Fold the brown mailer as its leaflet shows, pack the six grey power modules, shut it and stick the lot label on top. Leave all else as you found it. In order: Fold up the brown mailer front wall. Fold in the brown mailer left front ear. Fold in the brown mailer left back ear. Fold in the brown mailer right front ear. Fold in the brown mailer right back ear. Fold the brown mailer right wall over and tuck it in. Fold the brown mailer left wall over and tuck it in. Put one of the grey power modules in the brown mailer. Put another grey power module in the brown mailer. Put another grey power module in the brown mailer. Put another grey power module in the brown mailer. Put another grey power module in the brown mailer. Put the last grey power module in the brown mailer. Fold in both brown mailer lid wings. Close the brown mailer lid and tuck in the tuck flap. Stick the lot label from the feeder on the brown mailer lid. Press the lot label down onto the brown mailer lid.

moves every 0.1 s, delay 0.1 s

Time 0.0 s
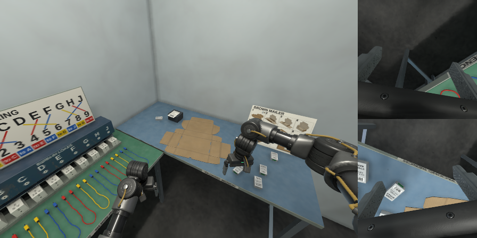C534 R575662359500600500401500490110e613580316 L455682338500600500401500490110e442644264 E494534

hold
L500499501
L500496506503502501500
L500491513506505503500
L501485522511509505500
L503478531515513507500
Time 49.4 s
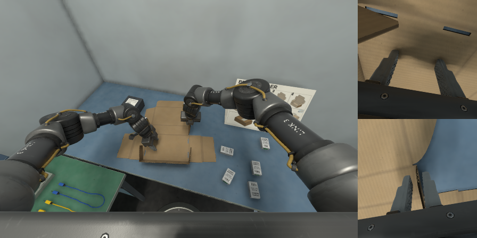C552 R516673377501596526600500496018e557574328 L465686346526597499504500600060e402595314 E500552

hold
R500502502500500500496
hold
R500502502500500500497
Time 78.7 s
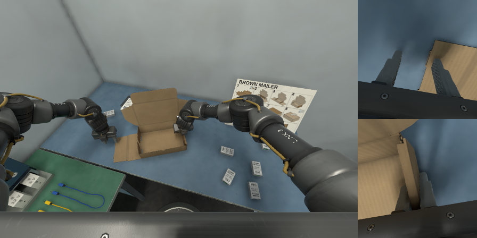C552 R504684368493594533598500520009e557586323 L397683348494600499598506519050e379571310 E500552

hold
R500500500500500500500
hold
L501499499
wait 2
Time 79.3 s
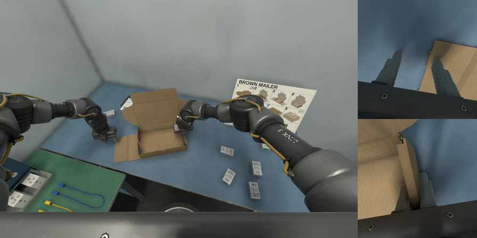C552 R504684368493594533598500520009e557586323 L397683348494600499598506519050e379571310 E500552

hold
R500501500
R500503500503500501500
R500506500507500501500 L500500499
R500509499509500502500
R501512499508500502500
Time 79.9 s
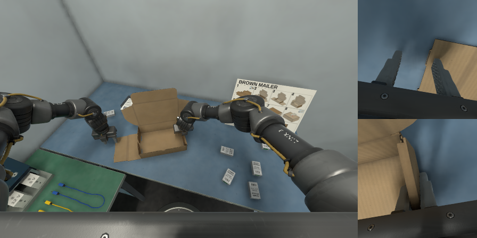C552 R504684368493592537598500520010e558587323 L397683348494600499598506519050e379571310 E500552

R501515498506500501500
R501517498
hold
R501518498504500501500
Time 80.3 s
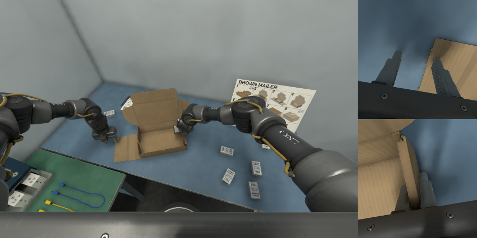C552 R504685370492591541598500519010e559588324 L397683348494600499598506519050e379572311 E500552

R501519498
hold
hold
R501514497504500501531 L500501503500500500460
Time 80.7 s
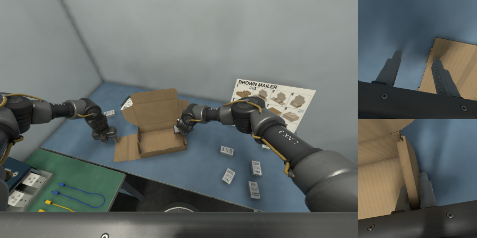C552 R503685370492591541598500519010e559588324 L397683348494600499598506519050e379572311 E500552

R501510497 L500501503500500500460
R501505497 L500500502499500500460
R502500498 L500499500499500500460
L501499499500500500500
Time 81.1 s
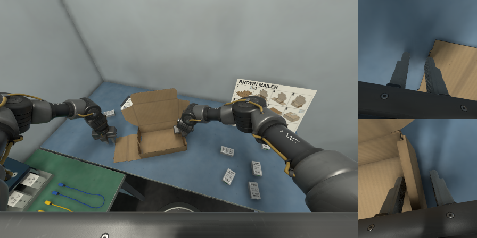C552 R504684367492591541598500519041e560587323 L397683348494600499598506519011e379571310 E500552

R501498499
R502486492 L500500500
R503470484
R504459481
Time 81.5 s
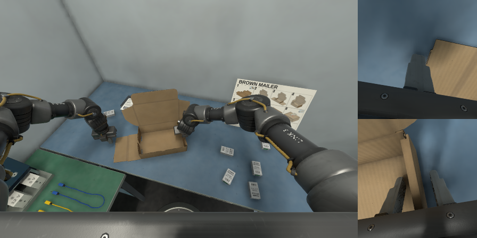C552 R504678364491590544598500519041e565584324 L397683348494600499598506519000e379571309 E500552

R503457479500503501500
R499465482492518504500
R493476486484534507500e480491503
R488487490479544510500e470492502
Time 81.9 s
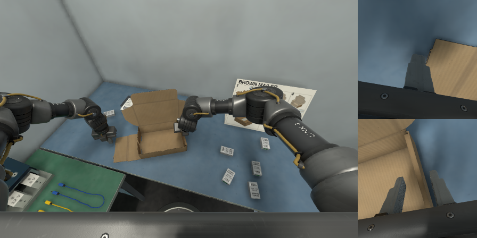C552 R504664358495593536600507496041e564579327 L397683348494600499598506519000e379571310 E500552

R486492492478547510500e470484503
R486494492477548510500e472481503
R485493493478548511500e477488502
R483497495479548512500
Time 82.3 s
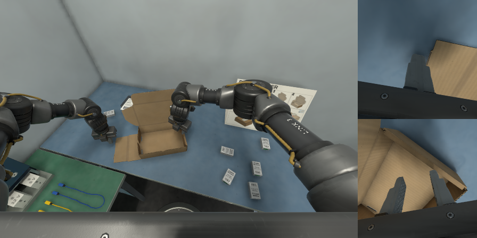C552 R498661354496600509574509434041e554573327 L397683348494600499598506519000e379571310 E500552

R481505498481547512500
R482521502486541511500
R485534506492531510500
R490540505497518506500
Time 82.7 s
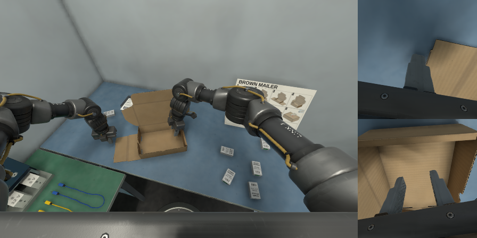C552 R492666354483598495530500405041e551578325 L397683348494600499598506519000e379571310 E500552

R496540503
R499539501
R500537500
R500528500501500500500
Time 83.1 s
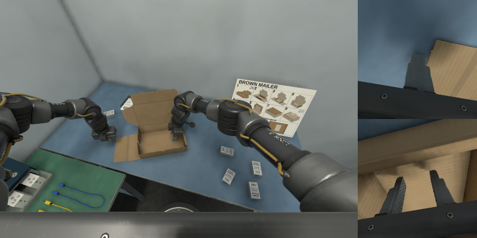C552 R490684355478597495519499402041e543590319 L397683348494600499598506519000e379571310 E500552

R500518501
R500500500500500500500
hold
hold
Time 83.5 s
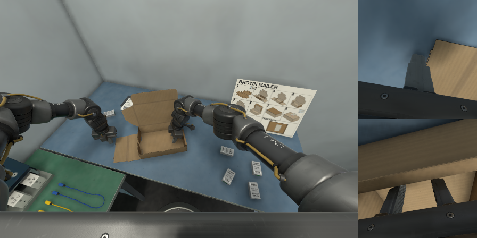C552 R490686356478598495519499402041e541591318 L397683348494600499598506519000e379571310 E500552

hold
hold
R501500500
R501502500500500502500
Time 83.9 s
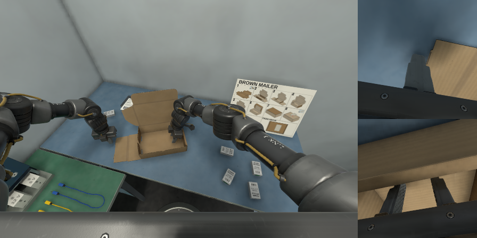C552 R490686355478598495519499402041e541591318 L397683348494600499598506519000e379571310 E500552

R501505500500501504500
R501508500
R501510500
R500511500500500500500
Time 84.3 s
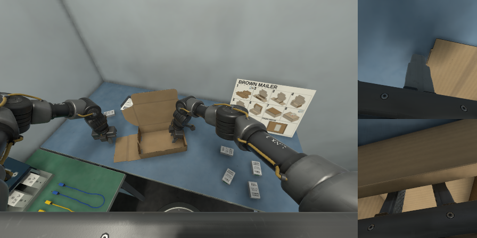C552 R489686357475597496518500402040e543592319 L397683348494600499598506519000e379571311 E500552

R500512500
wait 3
R501513500
hold
hold
L501510503
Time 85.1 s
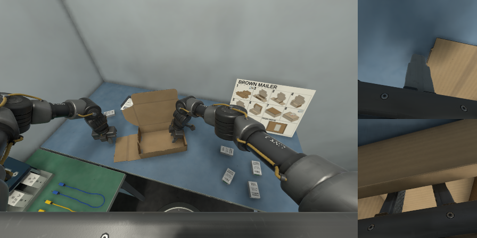C552 R490686357475597495518500402040e543592319 L397683348494600499598506519000e379571311 E500552

L502517503499501501500
L502516503
hold
L502502503
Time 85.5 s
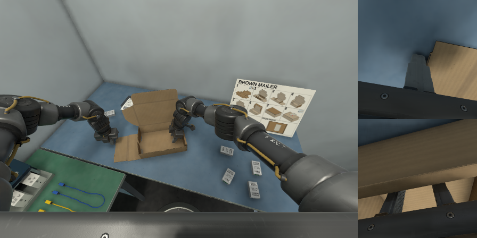C552 R490686357475597495518500402040e543592319 L397687349493600499598507518000e382575312 E500552

L505501503
L507501503
L507501504
L505501503
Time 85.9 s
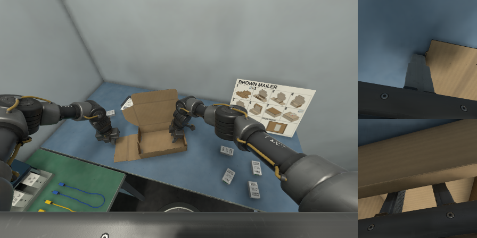C552 R490686357475597495518500402040e543592319 L399687349493600499598507518000e383575313 E500552

L505500503
L504499503
L504497503
L504495503
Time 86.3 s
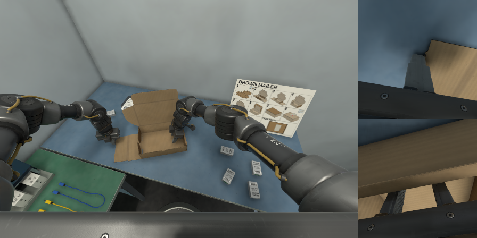C552 R490686357475597495518500402040e543592319 L400687349492600499598508518000e383575313 E500552

L505494503
hold
hold
L504501503
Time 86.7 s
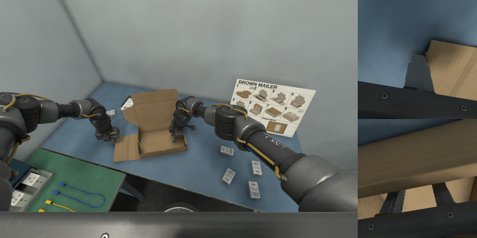C552 R490686357475597495518500402040e543592319 L400685349492600499598508518000e382573313 E500552

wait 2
L505496503
L506491504
L508486504500500497500
L511484504501500494500
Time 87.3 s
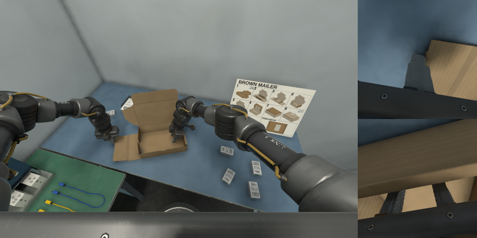C552 R490686357475597495518500402040e543592319 L400681349493600499598507519000e381571313 E500552

L515482505502501489500
L519482506502501484500
L523483506503500481500
L522485506503500483500
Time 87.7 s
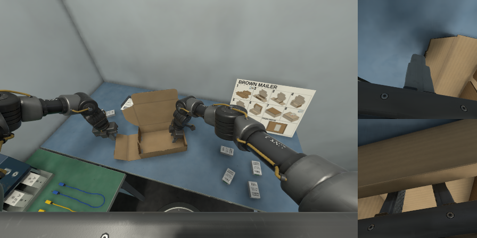C552 R490686357475597496518500402040e543592320 L405674350507600502598493518000e376567309 E500552

L504494503501500494500
L484503499498500505500
L476513498499500501500
L479519498501500490500
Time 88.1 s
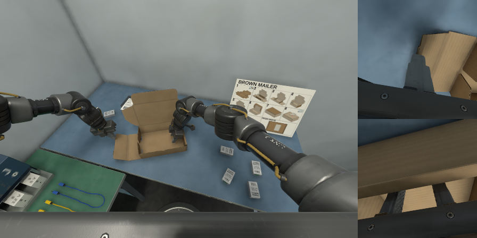C552 R490686357475597495518500402040e543592319 L404672350512599503598488518000e371566306 E500552

L480523498503500481500
L484523500504500477500
L492523501505500475500
L499522502505500476500
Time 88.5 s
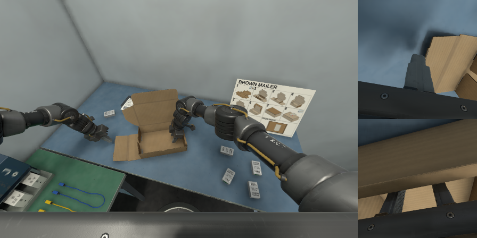C552 R490686357475597495518500402040e543592319 L398681349541591507589458517000e365575297 E500552

L501515502503500484500
hold
hold
hold
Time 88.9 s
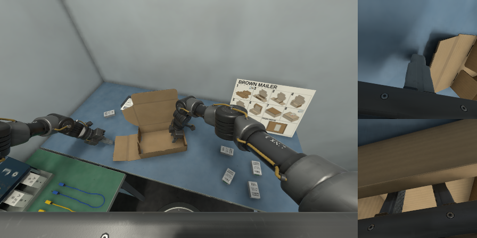C552 R490686357475597495518500402040e543592319 L397685348553584510583446515000e366581295 E500552

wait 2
L500503503
L499503504
L500503504
hold
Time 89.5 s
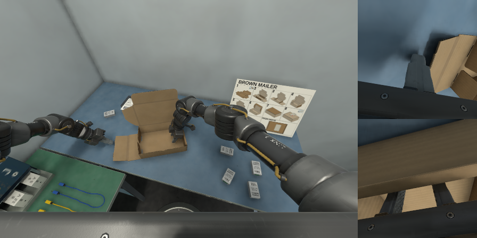C552 R490686357475597495518500402040e543592319 L397685349553584510583446515000e366581295 E500552

L500502503
hold
hold
L507502503501500495500
L517502504502500489500
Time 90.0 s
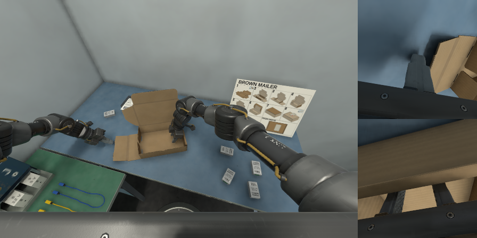C552 R490686357475597495518500402040e543592319 L398685349554584510583446515000e366581295 E500552

L520500504502500488500
L516496504501500493500
L513493504500500497500
L513492505500500498500
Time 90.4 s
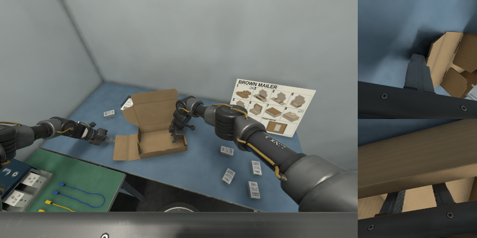C552 R490686357475597495518500402040e543592319 L405683350564576512575435514000e367584294 E500552

L513492505500500498500
L513492505500500498500
L512497504500500498500
L512504504500500498500
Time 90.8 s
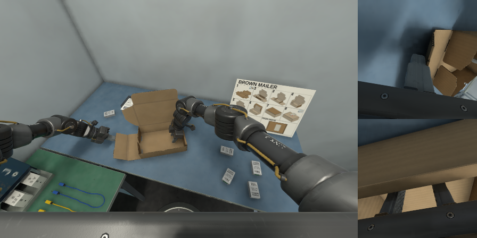C552 R490686357475597495518500402040e543592319 L410680351566574512573433513000e366583294 E500552

L511504504503498498500
L511495504507494499500
R500513499 L514488504510491499500e480495477
L516484504511490499500
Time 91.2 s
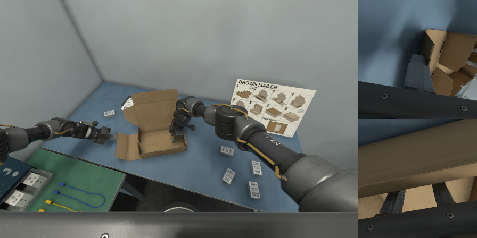C552 R490686357475597496518500402040e543592319 L413678352565572523571431513000e362583289 E500552

L515484504511489500500
L515484505512488500500
L516484505512488500500
L518485505512488501500
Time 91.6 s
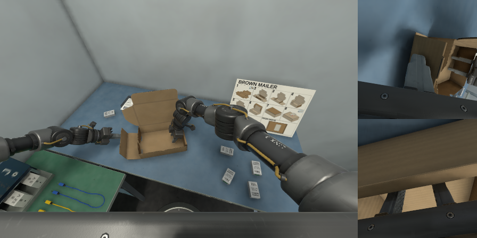C552 R490686357475597496518500402040e543592319 L418671353560568542570430513000e357582282 E500552

L515489504509491501500
hold
hold
hold
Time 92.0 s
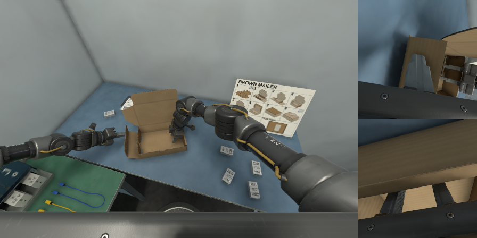C552 R490686357475597496518500402040e543592319 L422667353554563555569429513000e355583277 E500552

L502504501500500500540
L503505501500499501540
L504506501500499501540
L504506501500500500539
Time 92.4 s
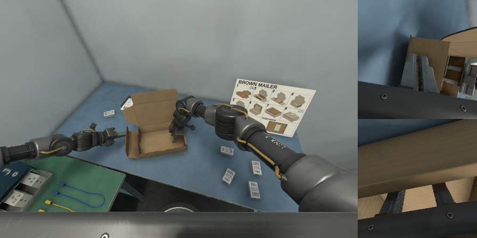C552 R490686357475597496518500402040e543592319 L423667353553563557570429513020e355583277 E500552

L503505501
L503504501
L508501502
L515499503
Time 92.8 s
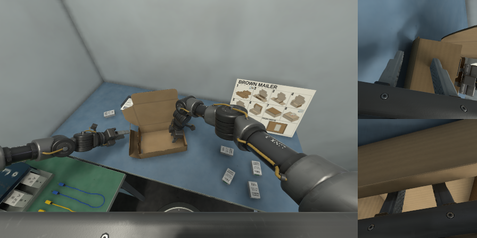C552 R490686357475597496518500402040e543592319 L424667354553562557569429513045e355584277 E500552

L520498504
L521499505
L521501505
L521502505
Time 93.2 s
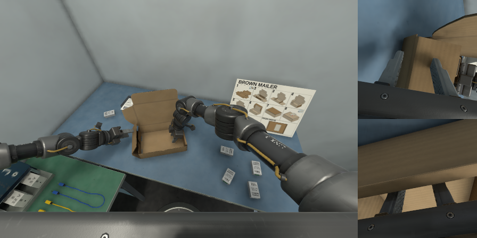C552 R490686357475597496518500402040e543592319 L432666355554562557569429513045e358586280 E500552

L520503505
L519504505
L518506505
L516507505499500502500
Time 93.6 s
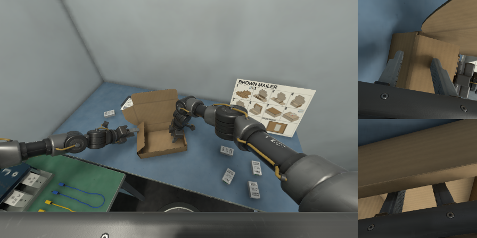C552 R490686357475597496518500402040e543592319 L440666356554562557569429513045e361588284 E500552

L513508504497500512500
L510508504495500522500e518492530
L508510503494500529500e525488539
L505512503493500531500
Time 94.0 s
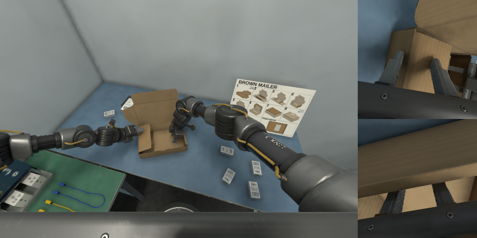C552 R490686357475597496518500402040e543592319 L444668357536576554584449516045e368587294 E500552

L503515503494501530500
L501519503494501528500
L499523503495500524500
L496524503496499520500
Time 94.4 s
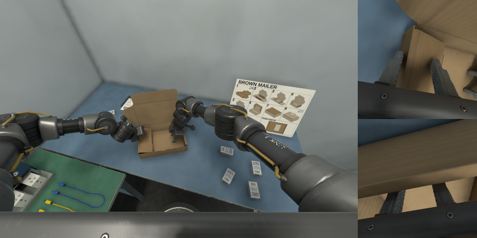C552 R490686357475597496518500402040e543592319 L444673357509587548596480518045e379586306 E500552

L493524501497500515500
L491522501497500510500
L492515501498500506500
hold
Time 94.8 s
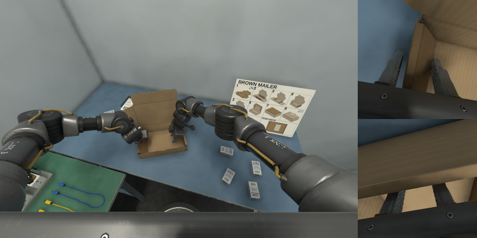C552 R490686357475597496518500402040e543592319 L442682357492589545598499518045e392590312 E500552

hold
hold
R501498499500500500510 L499504501496500499495
R501482498 L498506500493500499500
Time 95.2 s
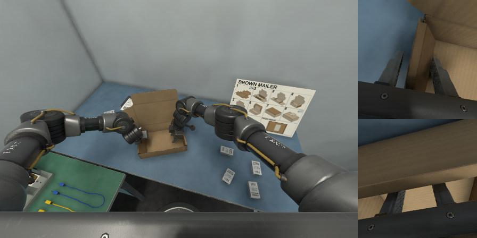C552 R490686356475597495519500402041e544592319 L442682356492590543598500518040e392590312 E500552

R501468499 L498507500492500499495
R502460498 L500505498492500499500
R504460495500500499500 L500502497495500499495
R508461493500500497500
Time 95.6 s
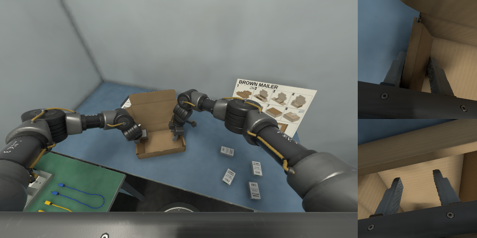C552 R490674355475597496518501402050e552588322 L441684355494594534598500518032e393589312 E500552

R517467487501500492500e518478510 L499501500499500500495
R528472481502500487500e516469512
R535475476503500484500e513462512 L500500500500500500495
R536478476502500484500e507460510
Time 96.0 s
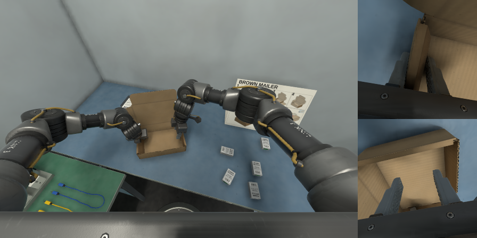C552 R499660349487599499518501402050e560579326 L441684355494594533598499518026e393589312 E500552

R525486483501500488500e500472506 L500500499500500501495
Re497488502 L500501500
L500501501500500501495
L500501501
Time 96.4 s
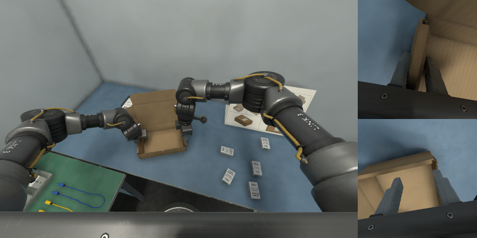C552 R507656344500600501518501402050e562568329 L441684355495594534598499518024e393589312 E500552

L500501500500500501505
hold
L500501499500500501505
hold
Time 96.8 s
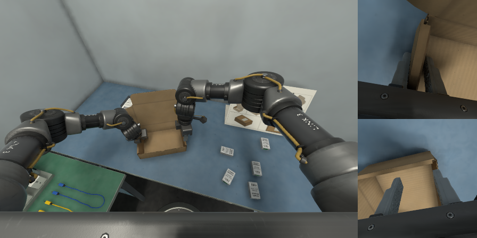C552 R507656344500600500518500402050e561568329 L441684355495594534598499519022e393589312 E500552

L500501500500500501505
R501500499 L500500498
L501500498500500501505
R501499499 L501500498500500501505
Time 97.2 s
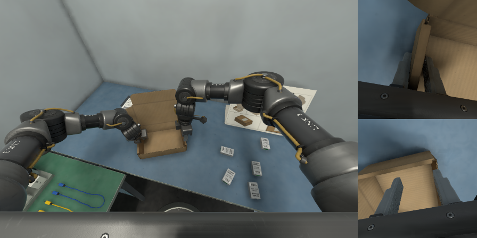C552 R507656343500600500518500402050e562568329 L441684355495594534598499519020e393589311 E500552

L500500499499500501505
L499500500499500502505
L500500500500501501505
hold
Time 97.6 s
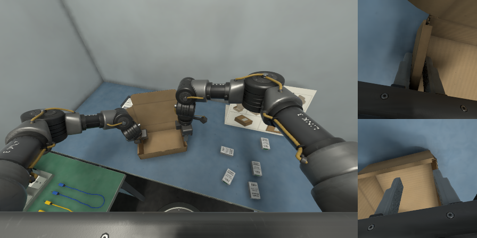C552 R507656343500600500518500402050e562568329 L441684355494594534598499519018e393589312 E500552

L500501500500500501505
L500500500500500501505
L500500500500500501492
hold
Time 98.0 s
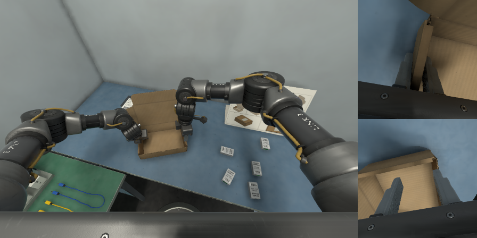C552 R507656343500600500518500402050e562568329 L441684355494594534598500518011e393589312 E500552

L500501500500500501496
hold
hold
L500502500502500500500
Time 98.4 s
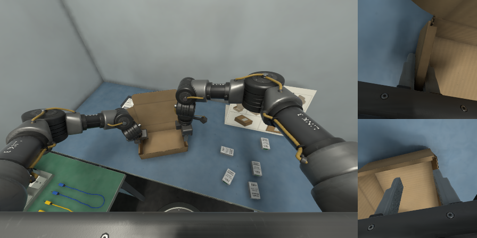C552 R507656343500600500518500402050e562568329 L441684355494594534598500518009e393589312 E500552

L500505500505500501500
L500508500508500502500
R500501500 L500511499509500502500
L500512498507500501500
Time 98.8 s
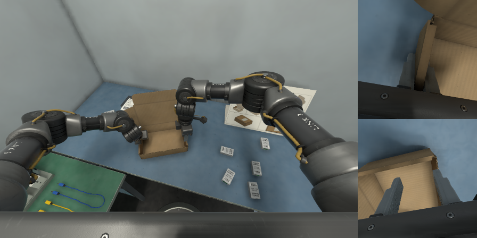C552 R507656343500600500518500402050e562568329 L441684356492591540598500519010e393590312 E500552

L500513497
L500514496
hold
L500515496
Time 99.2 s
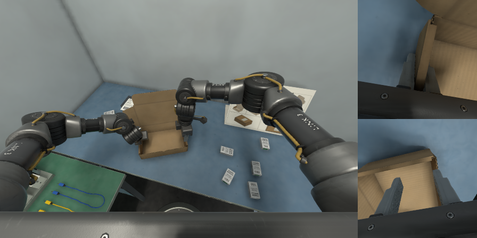C552 R507656343500600500518500402050e561568329 L441684356492590543598500519009e392591311 E500552

hold
hold
hold
R511499501e510492502 L500510497503500501497
R523499500e523486502 L501506498504501501500
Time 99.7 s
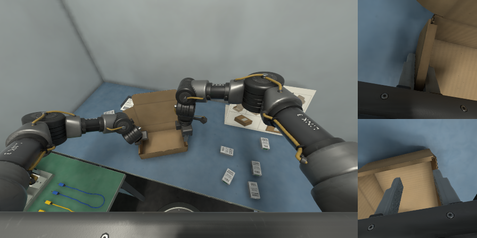C552 R507656343500600500518500402050e561568329 L441685356492591542598500519009e392591311 E500552

R531499500e528483502 L506503502504502501500
R531499498e527483501 L512502508504504501500
R530499498 L519502515504506500500
R528499499 L523502520504507500497
